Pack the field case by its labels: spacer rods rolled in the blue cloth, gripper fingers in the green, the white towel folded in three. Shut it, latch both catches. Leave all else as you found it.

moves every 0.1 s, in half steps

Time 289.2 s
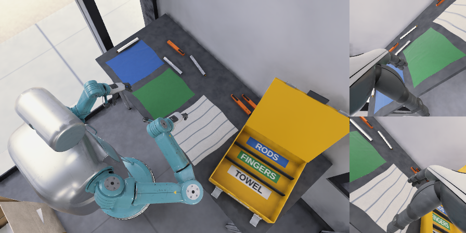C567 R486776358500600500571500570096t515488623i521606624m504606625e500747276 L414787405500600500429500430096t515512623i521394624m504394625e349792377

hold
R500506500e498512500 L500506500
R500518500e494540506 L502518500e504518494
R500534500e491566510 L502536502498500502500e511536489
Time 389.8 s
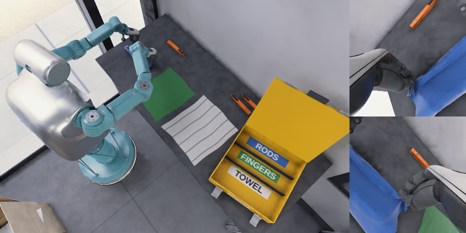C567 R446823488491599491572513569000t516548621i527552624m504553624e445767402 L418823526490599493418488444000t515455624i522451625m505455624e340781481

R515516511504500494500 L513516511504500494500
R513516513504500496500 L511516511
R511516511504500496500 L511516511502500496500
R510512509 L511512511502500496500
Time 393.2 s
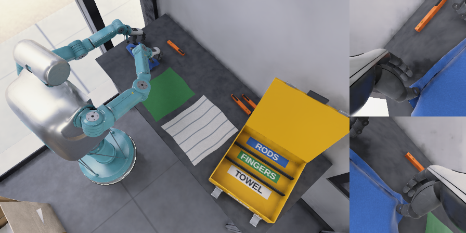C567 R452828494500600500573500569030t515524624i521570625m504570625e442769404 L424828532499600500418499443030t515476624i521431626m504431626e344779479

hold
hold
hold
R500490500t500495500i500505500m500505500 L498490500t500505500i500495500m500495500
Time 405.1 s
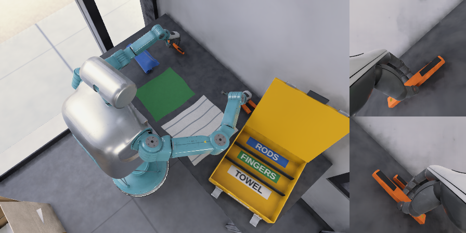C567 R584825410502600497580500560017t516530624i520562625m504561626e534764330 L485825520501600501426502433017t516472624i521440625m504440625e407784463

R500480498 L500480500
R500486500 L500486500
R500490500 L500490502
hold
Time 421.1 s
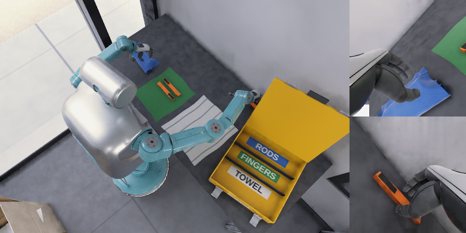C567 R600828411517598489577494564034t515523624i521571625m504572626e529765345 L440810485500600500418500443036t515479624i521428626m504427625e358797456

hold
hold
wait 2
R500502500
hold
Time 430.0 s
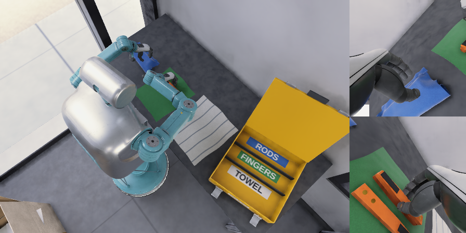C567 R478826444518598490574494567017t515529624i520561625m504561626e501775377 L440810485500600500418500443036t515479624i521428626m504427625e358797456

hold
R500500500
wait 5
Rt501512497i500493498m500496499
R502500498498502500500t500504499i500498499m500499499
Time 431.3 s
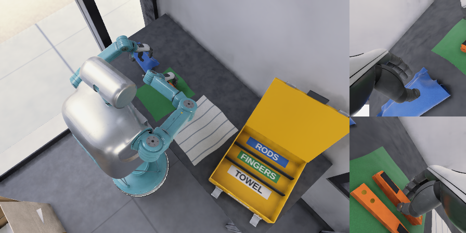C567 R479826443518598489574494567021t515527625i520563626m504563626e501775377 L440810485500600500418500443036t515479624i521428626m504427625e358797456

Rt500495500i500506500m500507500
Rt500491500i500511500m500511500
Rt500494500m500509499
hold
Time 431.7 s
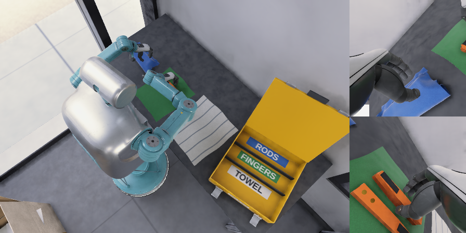C567 R479826443518598489574494567038t515520625i520573625m504573626e501775377 L440810485500600500418500443036t515479624i521428626m504427625e358797456

Ri501502500
hold
R500498500i500499500 Lt500502500i500498500m500499500
R502488500502500502500i500499500 L506500498
R506476498504500506500 L514500499
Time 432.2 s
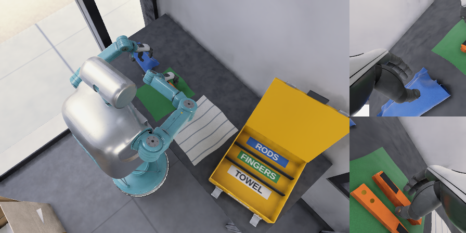C567 R479825443517598489574494567040t514519624i521574625m504574625e501774377 L440811485500600500418500443038t515480624i521427626m504426626e359797456

R512466495506498508500 L522502495500502500500
R519462491505498510500 L530504494
R529472488505498510500 L539508488500502500500
R539484484506498508500 L545510485500504500500
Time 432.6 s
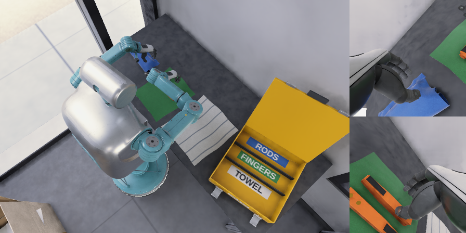C567 R482818442510599494573497568040t514519624i521574625m504574625e508773372 L446812483500600500417500444039t515480624i521426626m504426626e364798457

R545494481504498506500 L549512483
R547500481504498506500 L551512483
R549502481504500506500e539496456 L551514481500502498500
R549504479504498506500e539494456 L551514481
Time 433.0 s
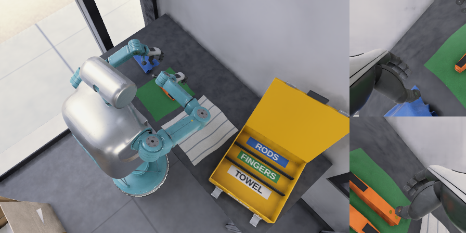C567 R492817438506600497573498569040t514519624i521574625m504574625e516772363 L457814480500600500416500446039t515480624i521426626m504426626e374800456

R547504479504498506500e535496454 L551516481500502500500
R545506481502498506500 L551516481500502500500
R539514486502498506500 L545520481
R531522490 L539530482500502500500
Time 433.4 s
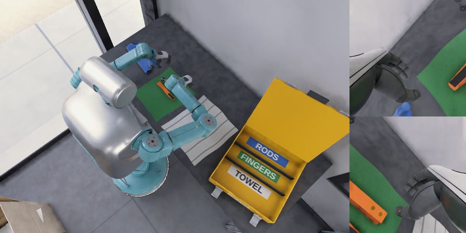C567 R502819434501600499571500570040t514519624i521574625m504574625e523772354 L468818475500600500415500447039t515480624i521426626m504426626e383802454

R520528493502500502500 L531534486
R510532497 L523532489
R504528498 L515526491
R502520500 L510520493
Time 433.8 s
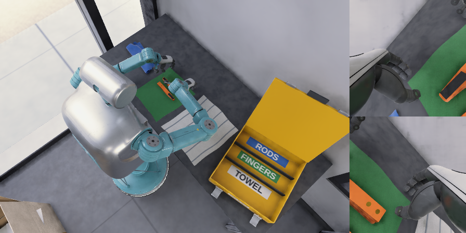C567 R505825433500600500571500570040t514519624i521574625m504574625e523775351 L473825473500600500415499447039t515480624i521426626m504426626e386804451

hold
L500504500
hold
L500500500
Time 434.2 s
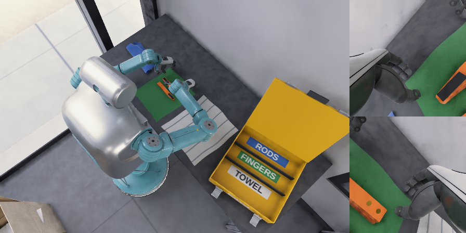C567 R505826433500600500571500570040t514519624i521574625m504574625e523776351 L474826472500600500415500447039t515480624i521426626m504426626e386804451

hold
hold
hold
L502500500
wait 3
R500506500 L498504498
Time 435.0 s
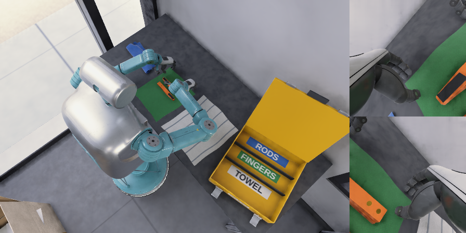C567 R505826433500600500571500570040t514519624i521574625m504574625e523776351 L474826472500600500415500447039t515480624i521426626m504426626e386804451

R498510498 L498508498
R498512498 L498510498
R498510498 L498510500502500498500
R498510498 L496512500
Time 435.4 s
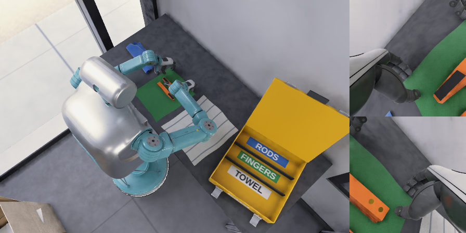C567 R504828432500600500571500570040t514519624i521574625m504574625e522777350 L474828472500600500415500447039t515480624i521426626m504426626e385805450

R498510498 L496510498
hold
R500502500 L500502500
hold
hold
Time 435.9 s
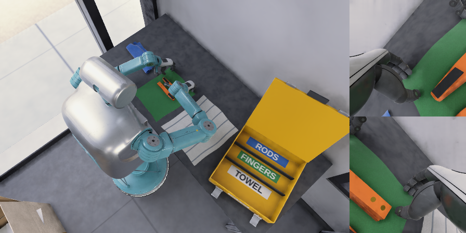C567 R504830432500600500571500570040t514519624i521574625m504574625e522777350 L473829472501600501415501447039t515480624i521426626m504426626e384805449

hold
R500502500 L500502500
R500504500 L500504500
R500506500 L500506500
R500506500 L500506500
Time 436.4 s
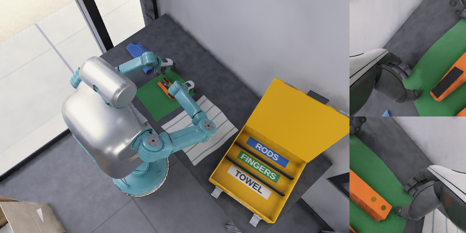C567 R504830432500600500571500570040t514519624i521574625m504574625e522778350 L473830472501600501415501447039t515480624i521426626m504426625e384805449

Rt501501500 L500506500
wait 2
Rt501505500i500495500m500495500 L498506500t500495500i500505500m500505500
R498506498 L496506498
R496506496t501505500i500495500 L496506498i500506500m500505500
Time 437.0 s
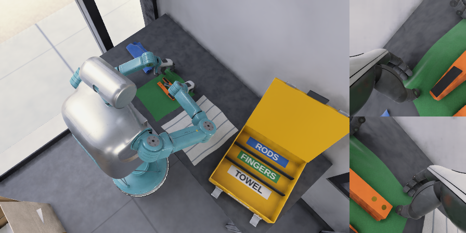C567 R504830432500600500571500570033t515522624i521570625m504570625e522778350 L473830471501600501415501447032t515478624i521430626m504431625e384806449

R496506494t500505500i500495500m500495500 L494506498t500496500i500506500m500505500
R496506496t500505500i500495500 L494506498t500496500i500506500m500505500
R496506496i500494500m500495500 L494506498i500506500m500505500
R496506494t500505500i500494500m500495500 L494506498t500496500i500506500m500505500
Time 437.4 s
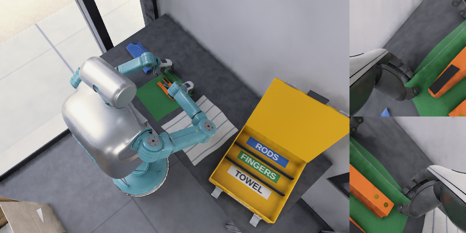C567 R503830431500600500571500570023t514527624i521564626m504565625e522778350 L472830471501600501415501448022t515474624i521437626m504436625e383806449

R496506494t501505500i500494500m500495500 L494506498t500496500i500506500m500505500
R496508494t501505500i500494500m500495500 L492506498t500496500i500506500m500505500
R496508494t501505500i500494500m500495500 L492508498t500496500i500506500m500505500
R496506494t500505500i500494500m500495500 L494508498t500496500i500507499m500505500
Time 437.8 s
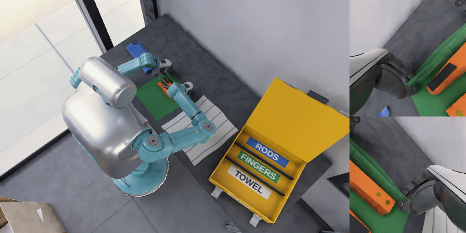C567 R502830430500600501571499570011t515533625i521557626m504559625e522778349 L471830470502600501415502448011t515469624i521443626m504443625e382806448

R496508494t500505500i500493500m500495500 L494508498t500496500i500507499m500505500
R498508494t500505500i500493499m500495500 L492506498t500496500i500506499m500505500
R498508494t500505500i500492498m500495500 L492506498t501496500i500505500m500505500
R498506494t500505500m500495500 Lt500496500i500504499m500505500
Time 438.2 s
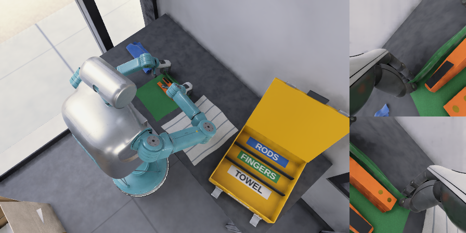C567 R501830430500600501571499570000t515538625i522550626m504553625e522779349 L470830469501600501415501447000t515464624i521449626m504449625e381806448

Rt500506500m500495500 L496506500t500496500i500504499m500505500
Rt500501500i499499500m500495500 Lt500495500
R502508498t501509497i498494498m500497498 Lt500495499i499503499m500501499
Rt502520492i498486494m501494496 Lt502483494i498511495m501505497
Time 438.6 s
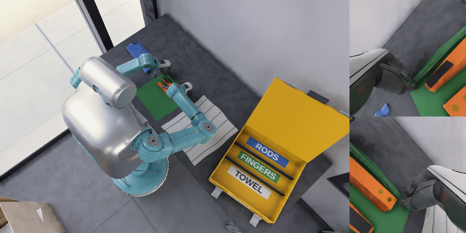C567 R501830430500600501571500570000t515539625i521551626m504549625e522779349 L470830469501600501415501447000t515463625i522450626m504451625e381806448

Rt503531486i497479490m501491494 Lt503473488i497519491m501510495
R502508498t504532485i497478490m501491495 Lt504470486i497521490m501511495
Rm501491495
Rt504531485 Li497521490
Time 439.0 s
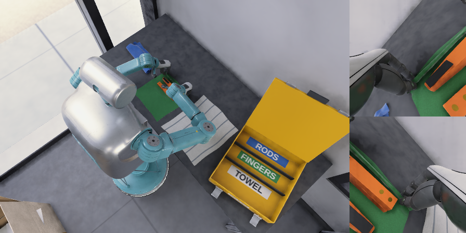C567 R501830430500600501571500570000t515541625i521550625m505549624e522779349 L470830469501600501415501447000t515463625i522450625m503455625e381806448

Lt504469485i497521489
hold
Li497521489
Ri497478489
Lm502509495
R502506496
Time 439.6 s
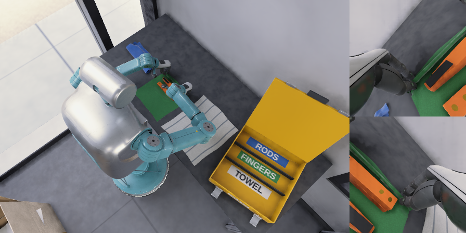C567 R501830430500600501571500570000t515541625i522550626m505549625e522779349 L470830469501600501415501447000t515462624i522450625m503454625e381806448

R502502496 L500502502
R502496498 L500496500500500502500
R500488498498502500500 L498488498m499510494
R498482498 L496482498498500502500
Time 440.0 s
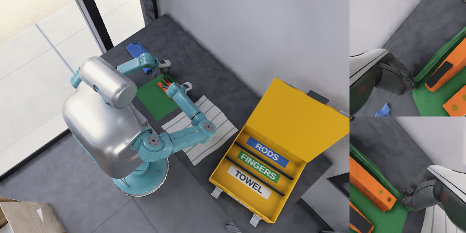C567 R501829429500600500572500570000t515541625i522550626m505549625e522779349 L470829469500600500415500447000t516463625i522450625m506454625e381806449

R496480496 L496480498
R494482494 L494480496
R492482494 L492482494
R492482494 L490484493
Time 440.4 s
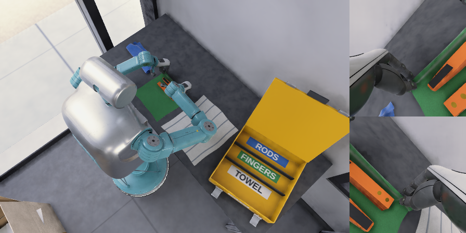C567 R499825428500600500572500569000t515541625i522550626m505549625e522777350 L469825468500600500415499447000t515462624i522450625m503454625e382805450

R492484494 L490486493
R492488494 L490488493
R494492496 L494490496
R496494496 L496494498
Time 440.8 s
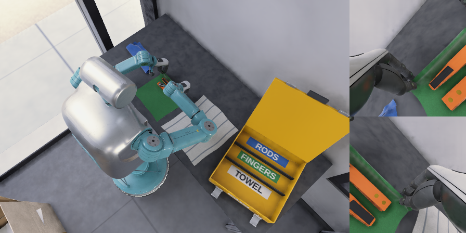C567 R498822427500600500572500569000t515541625i522550626m505549625e523777350 L467822467500600500415499447000t515462624i522450625m503454625e381805450

R498496498
hold
L500500500
hold
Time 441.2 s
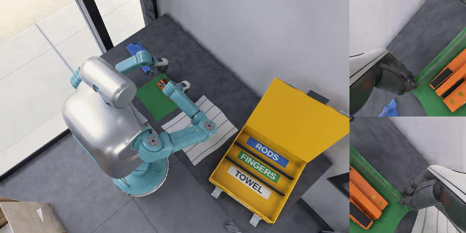C567 R497821427500600500572500569000t515541625i522550626m505549625e523777350 L467822466499600500415499447000t515462624i522450625m503454625e381805450

hold
hold
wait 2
R496500496 L496498498
R490498493 L492496494
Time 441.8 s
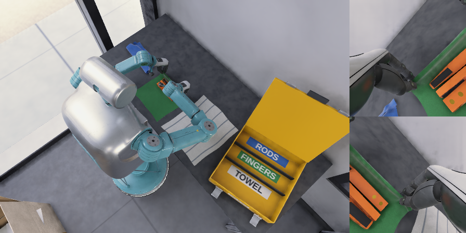C567 R497821427500600500572500569000t515541625i522550626m505549625e523777350 L466821466499600500415499447000t515462624i522450625m503454625e381805450

R486494491 L487494489
R483492489 L483494487
R481492487 L483494485
R481494487e502496502 L483494485502500500500
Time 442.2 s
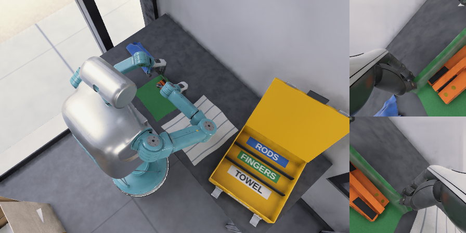C567 R494820424500600500572500569000t515541625i522550626m505549625e522777350 L463820463500600500415499448000t515462624i522450625m503454625e378806449

R481496487 L483494485
R481498487 L481496485
R481500485500498502500 L481500485
R481500485 L481502485
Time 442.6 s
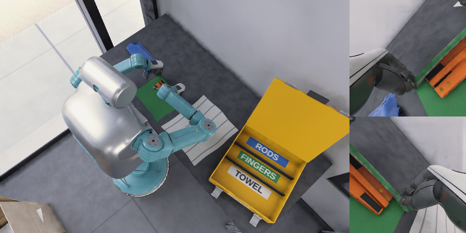C567 R489819421500600500572500570000t515541625i522550626m505549625e522777350 L459819460500600501415500447000t515462624i522450625m503454625e375806448

R481500485 L483500485
R481502485 L483500485
R483502487 L483502487
R487502489 L485502489
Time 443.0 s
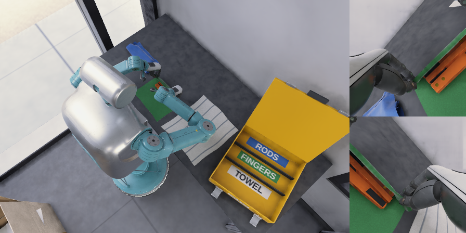C567 R486820418499600500571501570000t515541625i522550626m505549625e521779350 L455819457500600501415500447000t515462624i522450625m503454625e371807447

R488500491 L488502491
R492500494 L492500494
hold
hold
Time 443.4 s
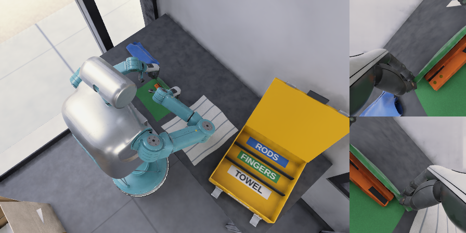C567 R484820417499600500571501570000t515541625i522550626m505549625e521780350 L453820456500600501415500447000t515462624i522450625m503454625e370807447

hold
R496502498 L498502498
R492504496 L494504494
R488506491500500498500 L488506491
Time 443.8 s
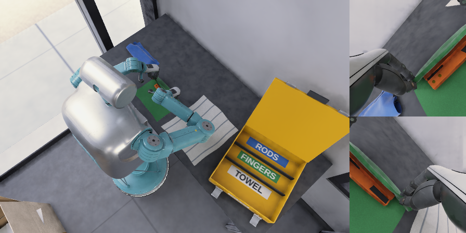C567 R483820416499600500571501570000t515541625i522550626m505549625e520780351 L453820455500600500415500447000t515462624i522450625m503454625e369807446

R487506489 L487506489498500498500
R487508489 L487508489
R487510489 L487510489
R487510489 L487510489
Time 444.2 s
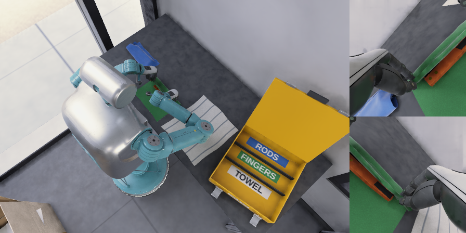C567 R480822414500600500571500570000t515541625i522550626m505549625e519782351 L450822453500600500415500447000t515462624i522450625m503454625e365808444

R487510489e496504504 L487510489
R486510491e496502504 L489510489
R490508493 L490510491
R492506494 L492508496
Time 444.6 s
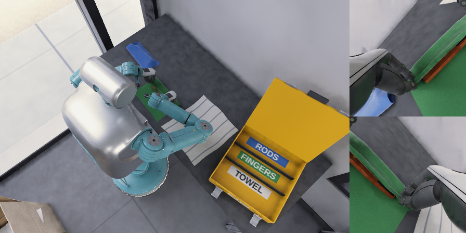C567 R478824412500600500571500570000t515541625i522550626m505549625e518783351 L447824451501600500415500447000t515462624i522450625m503454625e361808442

R494506494 L494506496
hold
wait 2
R498500500t503527487i497482491m499493496 L498500500t503473488i497518491m501506496
R496500498t502508496i499498498m499506500 L496500498t501490496i499502498m500492500
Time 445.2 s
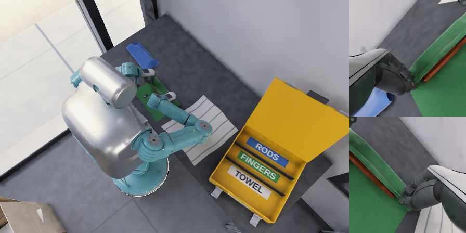C567 R477824411500600500571500570000t515541625i522550626m505549625e518784351 L447825450500600500415500447000t516462624i522450625m503454625e360808442

R496500496t501486500i499517500m499515501 L494498496t500510499i499485501m500477501
R496498496t500478500i500522500m500520501 L494498496t500518500i500477500m501475501
R496498496500502500500t501475500i499522499m501516500 L494498496t500522501i499477499m501485500
R494498498t500487500i500512499m500512500 Lt500513501i500487499m501490500
